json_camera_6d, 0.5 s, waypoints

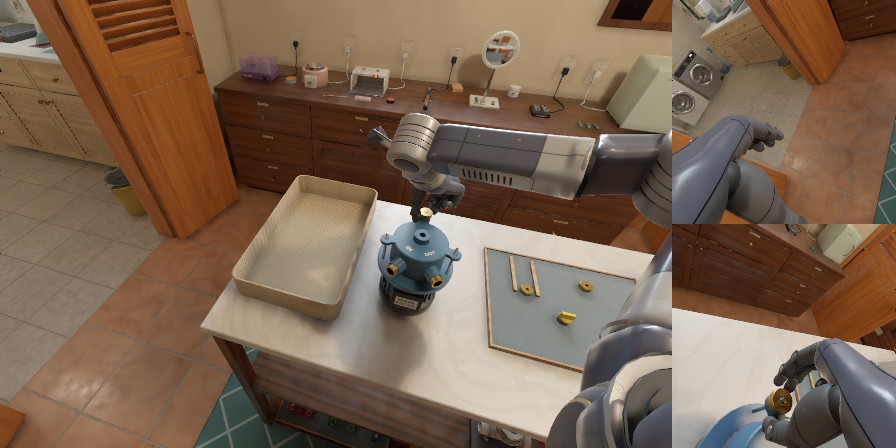R 190 -26 658, -1 71 70, 77 -44 46, 35, tips 17 21 124, 24 70 126, 7 71 126, -10 40 66, -21 39 60. L -493 108 364, -1 71 70, 53 60 -60, 96, tips 15 12 123, 21 -106 124, 4 -106 125, -13 -107 122, -28 -104 102. Base. Head -12 45. Camera 644, 1 -71 -70
{"right": {"position": [0.190, -0.026, 0.658], "rotation": [-0.640, -0.543, 0.544, 0.769, -0.441, 0.463], "gripper": 0.035, "thumb": [0.017, 0.021, 0.124], "index": [0.024, 0.070, 0.126], "middle": [0.007, 0.071, 0.126], "ring": [-0.010, 0.040, 0.066], "little": [-0.021, 0.039, 0.060]}, "left": {"position": [-0.493, 0.108, 0.364], "rotation": [0.846, -0.367, 0.386, 0.533, 0.600, -0.597], "gripper": 0.096, "thumb": [0.015, 0.012, 0.123], "index": [0.021, -0.106, 0.124], "middle": [0.004, -0.106, 0.125], "ring": [-0.013, -0.107, 0.122], "little": [-0.028, -0.104, 0.102]}, "base": [0.000, 0.000, 0.000], "head": [-0.207, 0.787]}

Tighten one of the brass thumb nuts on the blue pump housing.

{"right": {"position": [0.191, -0.024, 0.658], "rotation": [-0.992, 0.083, -0.094, -0.126, -0.695, 0.708], "gripper": 0.035, "thumb": [0.015, 0.020, 0.125], "index": [0.023, 0.070, 0.126], "middle": [0.007, 0.071, 0.126], "ring": [-0.010, 0.040, 0.066], "little": [-0.021, 0.039, 0.060]}, "left": {"position": [-0.491, 0.108, 0.363], "rotation": [0.846, -0.366, 0.387, 0.533, 0.600, -0.597], "gripper": 0.096, "thumb": [0.015, 0.012, 0.123], "index": [0.021, -0.106, 0.124], "middle": [0.004, -0.106, 0.125], "ring": [-0.013, -0.107, 0.122], "little": [-0.028, -0.104, 0.102]}, "base": [0.000, 0.000, 0.000], "head": [-0.208, 0.787]}
